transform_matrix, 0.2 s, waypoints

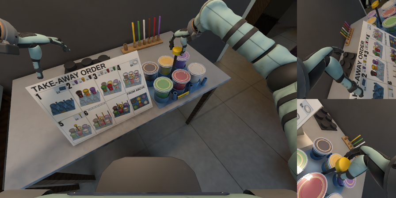R 621 -135 233, 0 0 -100, 78 62 0, 48, tips 13 9 105, 20 70 106, 5 70 106. L 417 294 325, 0 -1 -100, -97 24 0, 81, tips 13 24 95, 18 -102 96, 3 -103 97. Base. Head 0 52. Camera 110 0 583, 55 0 -83, 0 -100 0
right matrix: -0.625 0.781 0.001 0.621 0.781 0.625 0.002 -0.135 0.001 0.002 -1.000 0.233; gripper: 0.048; thumb: 0.013 0.009 0.105; index: 0.020 0.070 0.106; middle: 0.005 0.070 0.106
left matrix: -0.242 -0.970 0.001 0.417 -0.970 0.242 -0.005 0.294 0.005 -0.003 -1.000 0.325; gripper: 0.081; thumb: 0.013 0.024 0.095; index: 0.018 -0.102 0.096; middle: 0.003 -0.103 0.097
base: 0.000 0.000 0.000
head: 0.000 0.900

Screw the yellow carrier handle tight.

right matrix: -0.624 0.782 -0.002 0.621 0.782 0.624 0.005 -0.136 0.005 0.002 -1.000 0.232; gripper: 0.049; thumb: 0.013 0.008 0.105; middle: 0.005 0.069 0.106
left matrix: -0.242 -0.970 0.002 0.417 -0.970 0.242 -0.004 0.295 0.004 -0.003 -1.000 0.325
